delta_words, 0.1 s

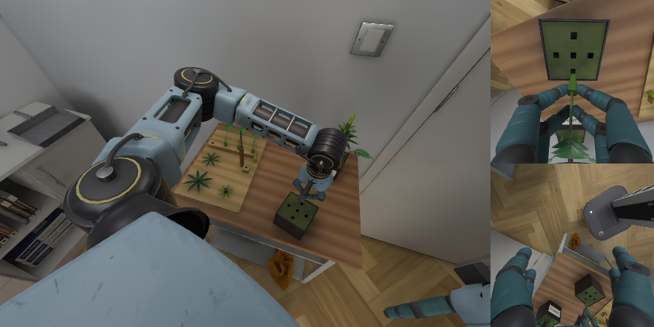R 305 388 8, 0 100 0, -98 0 -20, 112, tips 19 -66 131, 19 66 131, -19 66 131, -19 -66 131. L 197 498 315, 12 98 17, -80 0 60, 6, tips 19 11 129, 19 -11 130, -19 -5 131, -19 5 131. Base. Head 49 50. Camera 637, 0 76 65, 100 0 0

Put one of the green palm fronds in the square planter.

R right 0m500500500r500500500 L down 9 near 1 tipaway 0 close 6t500475485i500540468m500540465r500460465 B500500500
